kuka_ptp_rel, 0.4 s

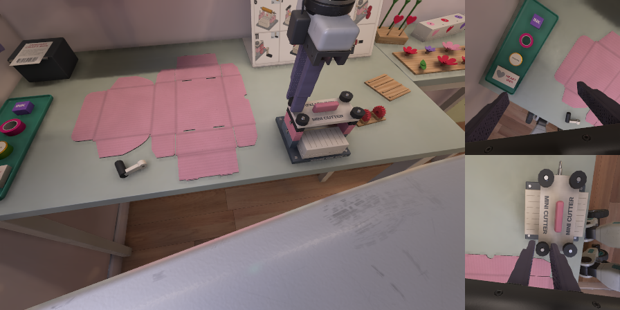R joints 126 56 -112 115 -69 89 161, 396 -255 107, 0 0 -100, -96 28 0, 28. L joints 127 33 -117 60 -61 101 -128, 550 300 218, 0 0 -100, 50 -87 0, 128. Torso joints 234. Base. Head -20 57. Camera 136 -23 390, 51 -18 -84, -33 -94 0

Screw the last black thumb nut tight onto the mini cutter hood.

R: PTP_REL {A1 -1.27, A2 0.26, A3 1.56, A4 -0.03, A5 -0.45, A6 0.73, A7 -11.95}
R: GRIP(39.3)
